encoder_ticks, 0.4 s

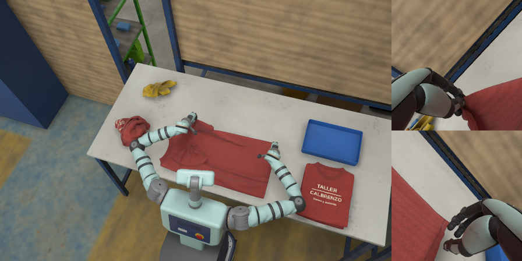R joints 66 76 -49 107 67 -70 75, 624 -293 898, 20 -1 -98, 98 0 20, 13, tips 10 27 105, 21 52 105, 3 52 105. L joints 81 70 -48 111 72 -87 86, 631 217 998, 31 0 -95, -95 0 -31, 0, tips 15 -44 101, 19 -49 107, 4 -35 101. Torso joints 157. Base. Camera -417 -359 2877, 45 25 -86, 34 -94 -9
2801,2913,1495,3268,2815,1250,2905,13,10,27,105,21,52,105,3,52,105,2965,2839,1498,3305,2866,1062,3030,0,15,-44,101,19,-49,107,4,-35,101,157,0,0,2048

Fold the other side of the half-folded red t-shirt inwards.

2827,2887,1483,3217,2867,1233,2867,22,12,20,105,19,57,105,3,57,105,2965,2839,1498,3306,2866,1062,3030,0,19,-71,82,15,-18,89,4,-32,98,157,0,0,2048
